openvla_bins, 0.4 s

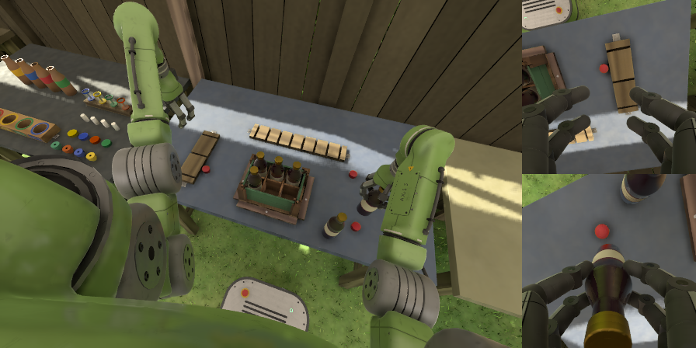R 358 72 695, 1 53 85, -77 -54 34, 30, tips 19 -23 146, 18 23 146, -18 22 146, -18 -23 146. L -255 -174 680, 1 52 86, -86 -44 27, 42, tips 19 29 147, 18 -29 147, -18 -29 147, -18 29 146. Base. Camera 803, 0 -52 -85

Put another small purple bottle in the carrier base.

63 91 127 128 115 106 31 128 128 128 128 128 128 128 128 128 128 128 128 128 128 128 128 128 128 85 128 128 128 128 128 128 128 128 128 128 128 128 128 128 128
